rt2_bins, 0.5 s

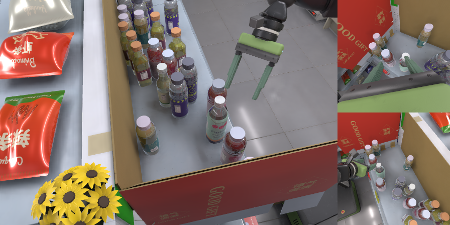R 159 667 265, -46 46 -76, 70 71 0, 72. Camera -248 910 809, 57 -4 -82, -19 -98 -9

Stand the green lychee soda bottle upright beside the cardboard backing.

0 133 155 142 141 141 107 88
